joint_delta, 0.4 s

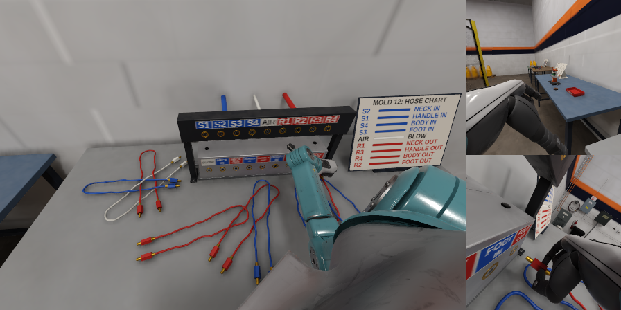R joints 6 13 40 93 -39 -87 86, 255 -652 875, 6 -29 -95, -58 -79 20, 4, tips 17 33 106, 18 60 108, 7 46 62. L joints -36 42 38 134 19 -48 86, 394 476 1064, 68 -21 -70, -52 -82 -25, 72, tips 15 12 123, 16 -106 124, 6 -44 74. Torso joints 387. Base. Head -42 42. Camera 105 -56 1450, 55 -50 -67, -67 -74 0

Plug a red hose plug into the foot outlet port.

R536529488438500507489496t501510494i502488493m500500500 L499500501500500500500500t500500500i500500500m500500500 E500500
